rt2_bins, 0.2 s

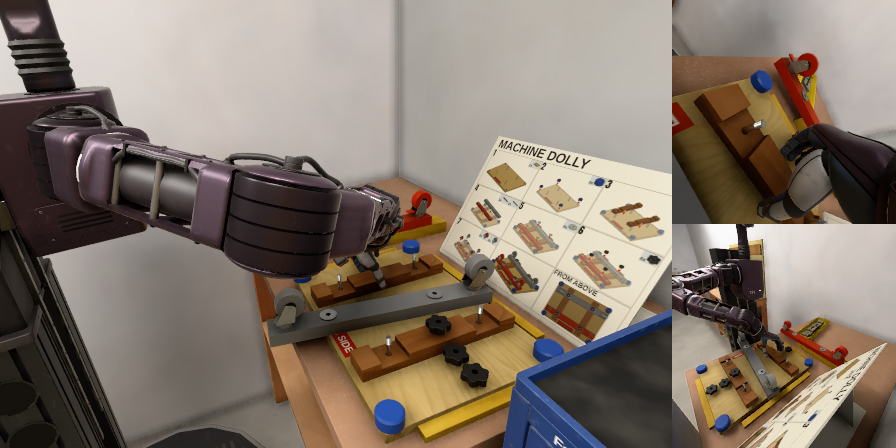R 467 -197 43, 31 -5 -95, 8 100 -2, 57, tips 13 4 105, 18 74 105, 4 74 106, -11 73 103, -23 73 92. Base. Camera 115 -725 435, 43 81 -41, 87 -50 -7

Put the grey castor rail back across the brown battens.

0 124 118 138 131 142 126 57 128 129 128 128 126 128 128 128 128 128 128 128 128 128 128 128 128 128
